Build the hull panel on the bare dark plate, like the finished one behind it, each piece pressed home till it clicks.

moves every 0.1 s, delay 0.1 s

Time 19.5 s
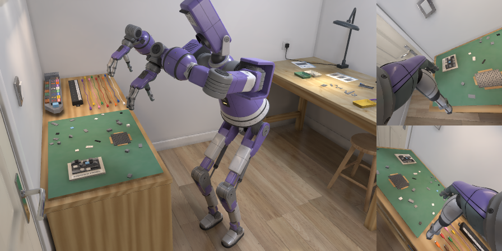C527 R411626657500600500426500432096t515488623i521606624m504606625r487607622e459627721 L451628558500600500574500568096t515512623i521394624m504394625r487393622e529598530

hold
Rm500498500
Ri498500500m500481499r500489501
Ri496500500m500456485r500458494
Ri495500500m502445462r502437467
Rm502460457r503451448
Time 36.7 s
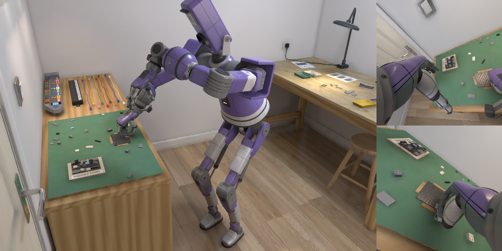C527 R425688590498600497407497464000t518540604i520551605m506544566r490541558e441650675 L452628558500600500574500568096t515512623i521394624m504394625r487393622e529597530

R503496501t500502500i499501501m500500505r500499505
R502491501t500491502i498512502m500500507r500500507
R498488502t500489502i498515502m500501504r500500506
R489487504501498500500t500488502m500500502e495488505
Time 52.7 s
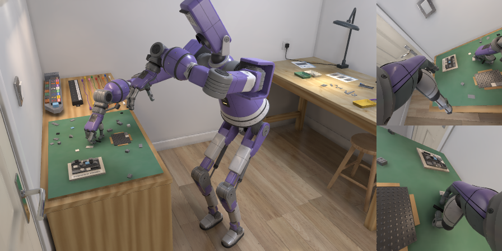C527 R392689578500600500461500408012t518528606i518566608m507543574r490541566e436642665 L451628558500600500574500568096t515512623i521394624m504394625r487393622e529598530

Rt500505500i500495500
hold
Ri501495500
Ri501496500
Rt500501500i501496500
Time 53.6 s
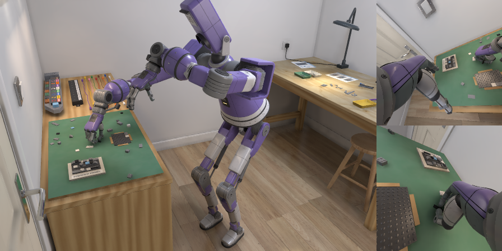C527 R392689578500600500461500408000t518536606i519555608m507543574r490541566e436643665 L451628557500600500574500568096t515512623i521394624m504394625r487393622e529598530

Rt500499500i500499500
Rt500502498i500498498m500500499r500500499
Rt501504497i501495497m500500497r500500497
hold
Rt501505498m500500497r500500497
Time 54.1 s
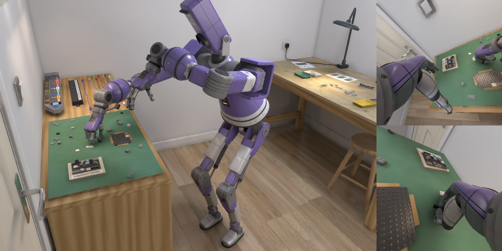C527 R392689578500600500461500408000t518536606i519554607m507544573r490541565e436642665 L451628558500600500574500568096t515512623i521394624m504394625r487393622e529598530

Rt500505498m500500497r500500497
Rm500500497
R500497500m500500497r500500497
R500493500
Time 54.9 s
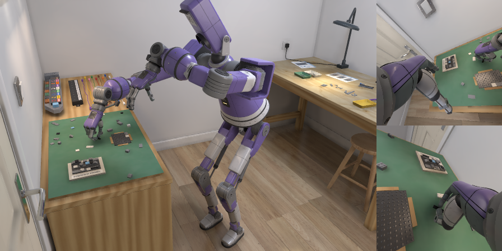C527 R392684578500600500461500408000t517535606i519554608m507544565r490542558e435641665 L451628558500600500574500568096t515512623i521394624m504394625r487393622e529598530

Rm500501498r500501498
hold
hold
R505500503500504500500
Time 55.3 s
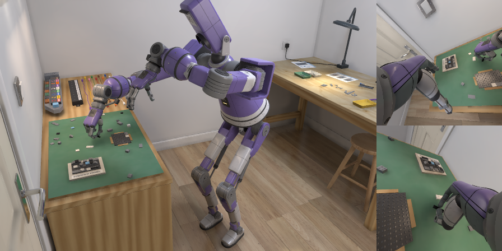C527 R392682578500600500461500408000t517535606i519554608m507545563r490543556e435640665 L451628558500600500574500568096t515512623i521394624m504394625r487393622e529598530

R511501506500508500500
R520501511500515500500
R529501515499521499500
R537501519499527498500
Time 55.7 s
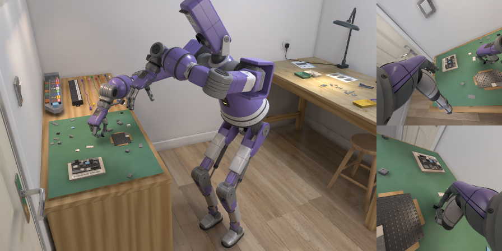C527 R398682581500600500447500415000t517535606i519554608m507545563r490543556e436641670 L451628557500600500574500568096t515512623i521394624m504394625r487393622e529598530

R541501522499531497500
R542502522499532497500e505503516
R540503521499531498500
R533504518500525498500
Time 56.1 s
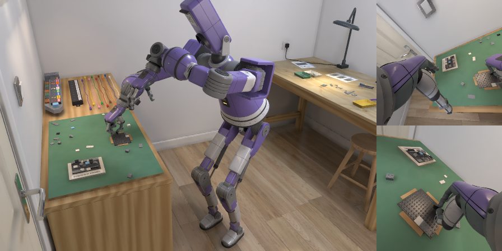C527 R414683590502600497417500445000t517535606i519554608m507545563r490543556e438643680 L451628558500600500574500568096t515512623i521394624m504394625r487393622e529598530

R525505513500519498500
R515506508500512499500
R507505504501506499500
R502503501
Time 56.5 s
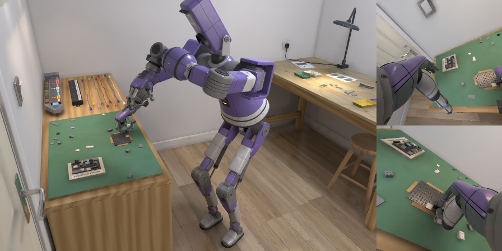C527 R423685595503600495406501467000t517535606i519554608m507545563r490543556e440646681 L451628557500600500574500568096t515512623i521394624m504394625r487393622e529598530

hold
hold
hold
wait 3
R501502501
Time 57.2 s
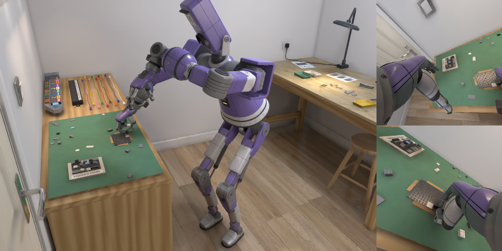C527 R424685595503600496406502467000t517535606i519554608m507545563r490543556e440646681 L451628558500600500574500568096t515512623i521394624m504394625r487393622e529598530

R501504501499500499500
R501505501
hold
R500502500
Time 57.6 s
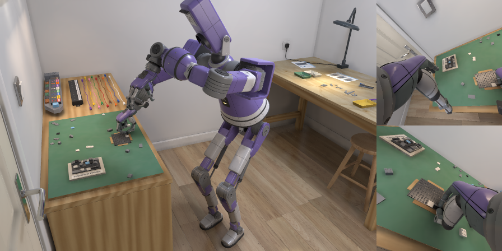C527 R424687595504600495406502467000t517535606i519554608m507545563r490543556e440647681 L451628558500600500574500568096t515512623i521394624m504394625r487393622e529598530

R499502500
hold
R498501500
hold
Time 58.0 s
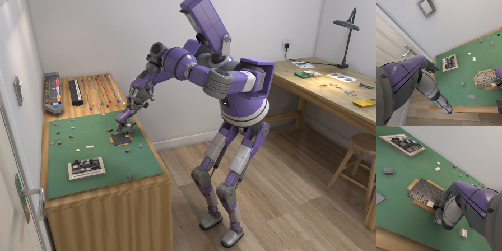C527 R424687595504600495406502467000t517535606i519554607m507545563r490543556e440647681 L451628558500600500574500568096t515512623i521394624m504394625r487393622e529598530

R498501499
hold
hold
hold
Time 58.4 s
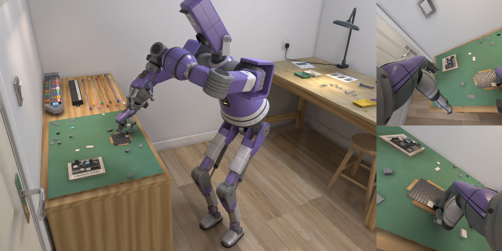C527 R423687595504600495406503467000t517535607i519553607m507545563r490543556e440647681 L451628558500600500574500568096t515512623i521394624m504394625r487393622e529598530

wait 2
R499503500t502510495i501493497m500500501r500500501
R500504500t502516491i502489493
Rt503517490i503488492
Rt502513493i502491495
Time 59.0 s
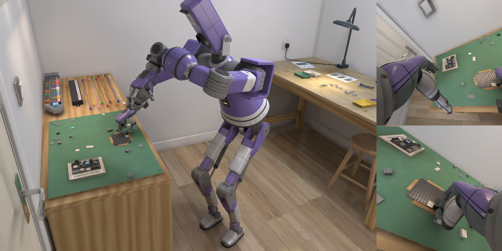C527 R423687595504600495406502467000t518535606i519553607m507545563r490543556e440647681 L452628558500600500574500568096t515512623i521394624m504394625r487393622e529597530

R500503500t500504498i500497499
R501501500501500500500t500499500i500501500
R501498500503500502500t500498500
R501496499505500504500i500502500
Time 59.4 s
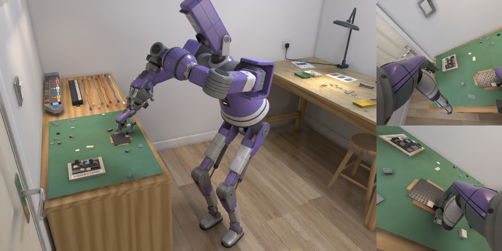C527 R423687595504600496406502467000t517534606i519553607m507545564r490543557e440647681 L451628557500600500574500568096t515512623i521394624m504394625r487393622e529598530

R501496499503500504500i499504500m500499502r500499502
Rt500501500i499504501m500499505r500499505
Rt500502500m500499507r500498506
Rt500503500i500498501m499500508r500498507
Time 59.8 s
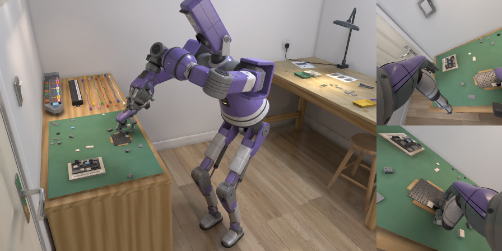C527 R424686595500600500405500467003t517533606i518558608m507543567r490542560e440647679 L451628557500600500574500568096t515512623i521394624m504394625r487393622e529598530

Rt500505500i500495500r500499505
Rt500505500i501495500
Ri501495499
Rm500500501
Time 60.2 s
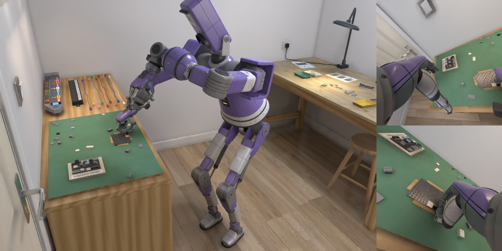C527 R424686595500600500405500467000t517539606i519554608m506543573r490540566e440647679 L451628558500600500574500568096t515512623i521394624m504394625r487393622e529598530

Rt500503500
Rt500504500
R502501501t500502499i500497499
R503502503t500502498m500500498r500500498
R502504502m500500497r500500497
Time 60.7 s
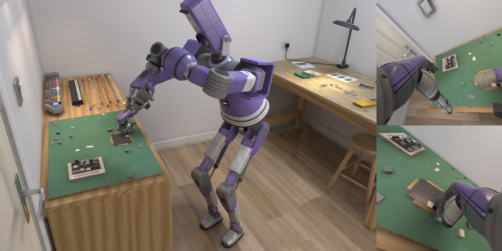C527 R424686596500600499405499467000t517540607i519552608m506543574r490540566e440647679 L451628557500600500574500568096t515512623i521394624m504394625r487393622e529598530

R501507501m500500497r500500497
R501509501t501502499m500500497r500500497
R502512501t501504498i501495498r500501498
R503516501t501506497i501494497
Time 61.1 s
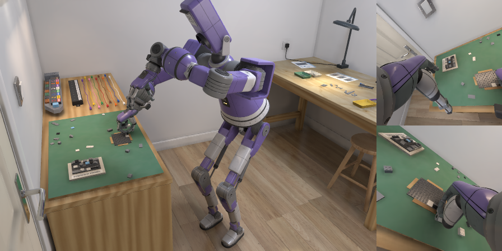C527 R424687596499600499405499467000t517540605i519551607m506543570r490540562e440647680 L451628558500600500574500568096t515512623i521394624m504394625r487393622e529597530

R503519501i501494498m500501499r500501499
R504520501t501507498i501493498m500501498
Rt501508498r500500499
Ri501492498r500500499
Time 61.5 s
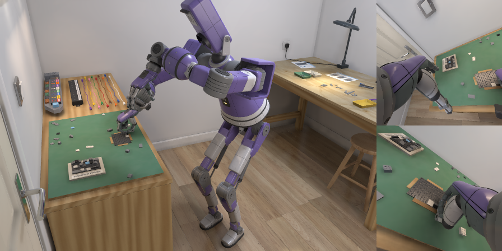C527 R424687596498600498405497468000t517540603i520551605m506544568r490542561e441648680 L452628558500600500574500568096t515512623i521394624m504394625r487393622e529598530

Rt501509498m500500499r500500499
R503517501
R503506501t501505500i500495500m500499501r500500501
R503494500t500499502i498501502m500499505r500499504e497495497
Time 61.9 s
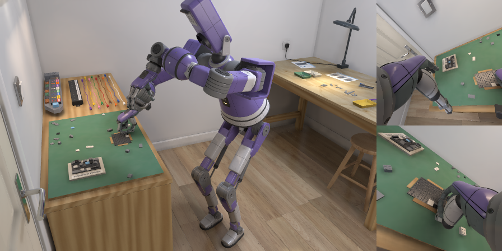C527 R424687596498600498405498468000t518541603i521551604m506544567r490541560e441648680 L452628558500600500574500568096t515512623i521394624m504394625r487393622e529598530

R502490500t500489503i497512503m500500506r500499505e496493497
R501488500t500488502i497515502m500500505r500499505
R501487500t500490502i498512501
R500484500t500495500
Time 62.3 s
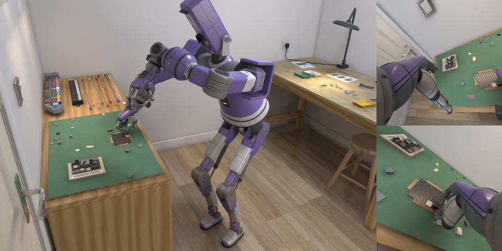C527 R425683596500600500405500467008t518531607i518563608m506543573r490540566e439646680 L451628558500600500574500568096t515512623i521394624m504394625r487393622e529598530

R499482500
R500482500
R500487500
R500491499
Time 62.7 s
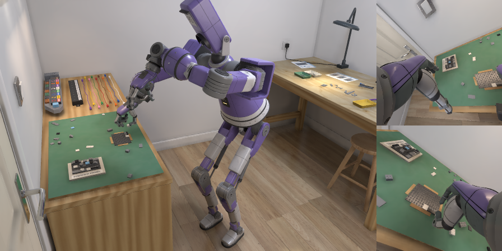C527 R425676596500600499405499467012t518528606i518566608m506543574r490540566e438644679 L451628558500600500574500568096t515512623i521394624m504394625r487393622e529598530

hold
R500499500
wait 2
B500499502
B499495506
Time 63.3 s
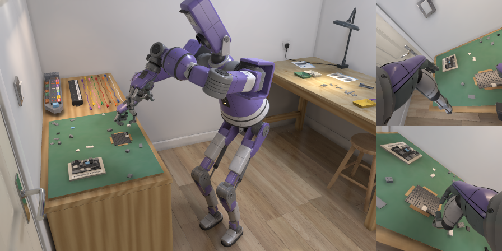C527 R425675596500600500405499467012t518528606i518566608m506543574r490540566e438643678 L451628558500600500574500568096t515512623i521394624m504394625r487393622e529598530

B498490513
B497484521
B496479528
B495475534
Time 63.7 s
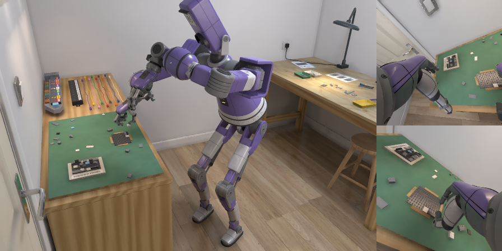C527 R424675594500600500407499463012t518528606i518566608m506543574r490540566e435643677 L453628557500600500570500571096t515512623i521394624m504394625r487393622e531598532

B495471539
B495467544
B494464547
B494462550
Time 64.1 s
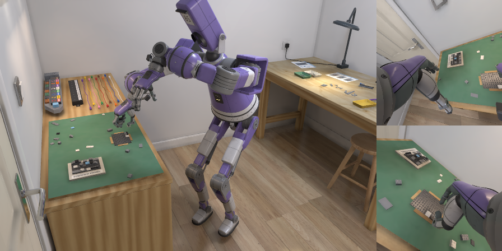C527 R424675590500600500412500453012t518528606i518566608m506543574r490540566e425643674 L456628556500600500562500579096t515512623i521394624m504394625r487393622e536598540

B494461552
B494461552
B494462550
B494463550
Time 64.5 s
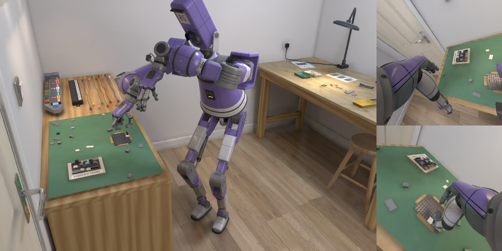C527 R423675584500600500420500440012t518528606i518566608m506543574r490540566e412643667 L460628556500600500550500587096t515512623i521394624m504394625r487393622e542598551

B494465547
B494468542
B495472538
B496477531
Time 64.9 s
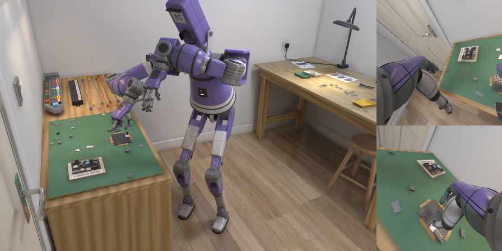C527 R423675579500600500428500430012t518528606i518566608m506543574r490540566e401643660 L464628556500600500538500593096t515512623i521394624m504394625r487393622e545598563

B497482525
B497486518
B498492511
hold
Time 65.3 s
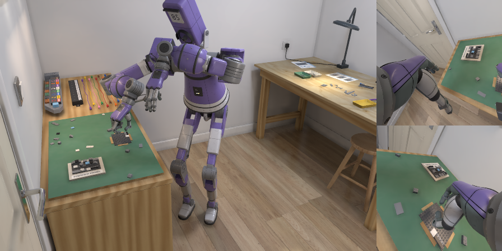C527 R424675577500600500433500426012t518528606i518566608m506543574r490540566e396643655 L466628556500600500532500595096t515512623i521394624m504394625r487393622e547598569

hold
hold
hold
hold
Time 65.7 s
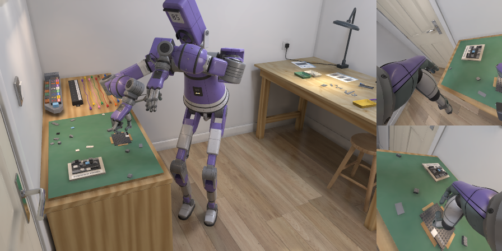C527 R424675577500600499433500425012t518528606i518566608m506543574r490540566e395643654 L466628556500600500531500595096t515512623i521394624m504394625r487393622e547598570

R494501499500497500500
R488502496500493500500
R476503494500487500500
R467504492500482500500
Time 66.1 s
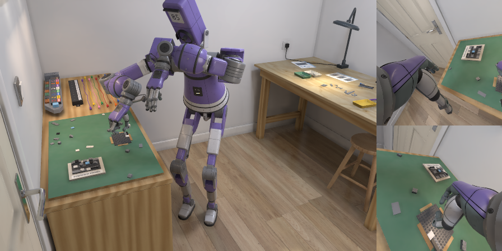C527 R421675576500600500439500421013t518528606i518566608m506543574r490540566e394642656 L466628556500600500531500595096t515512623i521394624m504394625r487393622e547598570

R458505490500477500500
R453506488500474500500
R449506487500472500500
R449506487500472500500
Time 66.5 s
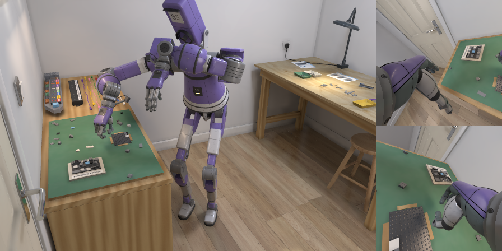C527 R403678571500600501468501405013t518528606i518566608m506543574r490540566e391637666 L466628556500600500531500595096t515512623i521394624m504394625r487393622e547598570

R451506488499474500500
R458507489499477500500
R468508492499482500500
R478508494499487500500
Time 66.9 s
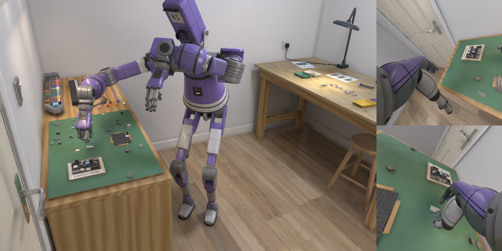C527 R385681566501600501503501400013t518528606i518566608m506543574r490540566e391636664 L466628556500600500531500595096t515512623i521394624m504394625r487393622e547598570

R489507498
R496506499500498501500
hold
hold
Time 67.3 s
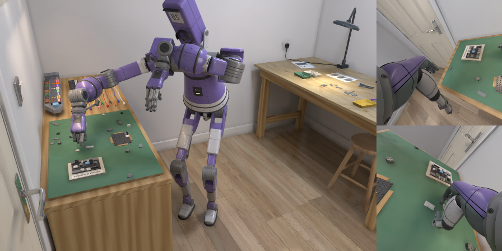C527 R381683565500600500511500401013t518528606i518566608m506543574r490540566e392637661 L466628556500600500531500595096t515512623i521394624m504394625r487393622e547598570

hold
R510506499500499500500
R520511498
R517513498
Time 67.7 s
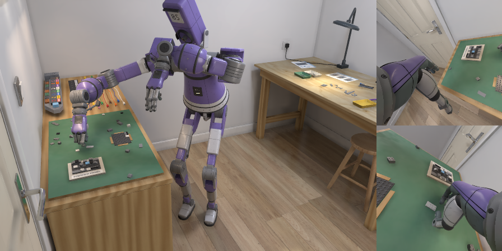C527 R383685565500600500512500401013t518528606i518566608m506543574r490540566e392637661 L466628556500600500531500595096t515512623i521394624m504394625r487393622e547598570

R507510499
R500508500
R500505499
R500502499
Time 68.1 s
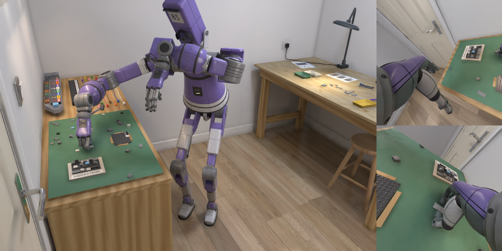C527 R386689564500600500512500401012t518528606i518566607m506543574r490540566e392639661 L466628556500600500531500595096t515512623i521394624m504394625r487393622e547598570

hold
Rt500503500i500498501
Rt500505500i500496501
Ri500496500
Rt500503500i500495500
